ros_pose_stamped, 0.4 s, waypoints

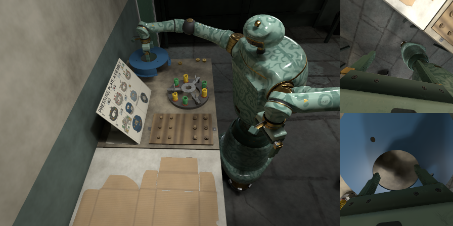R 590 -531 101, -1 1 -100, -21 -98 0, 94. L 286 377 221, 0 0 -100, 0 -100 0, 110. Base. Camera 688 728 925, -10 -65 -75, -97 25 -8
right_pose: {position: {x: 0.5897, y: -0.5308, z: 0.1008}, orientation: {x: -0.994, y: 0.106, z: 0.003, w: 0.002}}
right_gripper: {position: 0.0941}
left_pose: {position: {x: 0.2859, y: 0.3770, z: 0.2206}, orientation: {x: -1.000, y: 0.000, z: 0.001, w: 0.001}}
left_gripper: {position: 0.1100}
base: {forward: 0.0000, left: 0.0000, turn_left: 0.000}

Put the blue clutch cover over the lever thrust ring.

right_pose: {position: {x: 0.5884, y: -0.5297, z: 0.1093}, orientation: {x: -0.994, y: 0.106, z: 0.001, w: 0.002}}
right_gripper: {position: 0.1098}
left_pose: {position: {x: 0.2846, y: 0.3781, z: 0.2206}, orientation: {x: -1.000, y: 0.000, z: 0.000, w: 0.000}}
base: {forward: -0.0168, left: 0.0057, turn_left: -0.033}
